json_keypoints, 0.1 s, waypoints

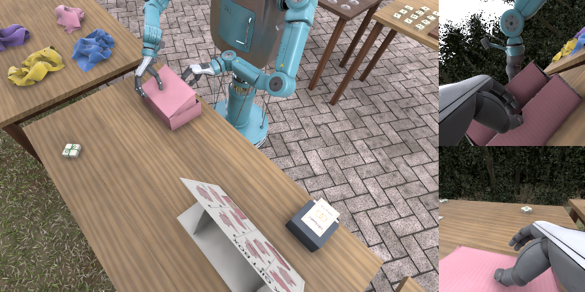R 565 -52 890, 4 65 -76, 98 -18 -10, 55, tips 18 16 124, 21 85 125, 4 86 125. L 423 -10 865, 63 -22 -75, -70 25 -67, 12, tips 15 -33 124, 21 -61 125, 4 -59 125. Base. Camera 949 680 1669, -42 -36 -83, -71 71 4
{"right": {"points": [559.8, -129.8, 980.8, 528.5, -45.2, 893.4, 601.4, -58.8, 885.9], "thumb": [18.5, 15.9, 124.3], "index": [20.9, 85.2, 125.2], "middle": [3.9, 85.6, 125.2]}, "left": {"points": [348.0, 16.0, 954.5, 412.3, -5.9, 854.3, 434.7, -13.8, 875.5], "thumb": [15.3, -32.9, 124.1], "index": [21.5, -60.8, 125.0], "middle": [4.3, -58.7, 124.8]}, "base": [0.0, 0.0, 0.000]}

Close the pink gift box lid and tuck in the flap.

{"right": {"points": [530.7, -127.7, 974.1, 497.4, -46.1, 881.1, 585.3, -62.0, 878.7], "thumb": [-0.8, 0.5, 122.1], "index": [20.8, 85.7, 125.2], "middle": [3.9, 85.8, 125.2]}, "left": {"points": [343.4, 20.5, 962.4, 405.9, -0.6, 860.5, 431.3, -9.5, 884.3], "thumb": [16.0, -32.9, 124.3], "middle": [4.1, -65.8, 126.8]}, "base": [0.5, 0.1, 0.001]}
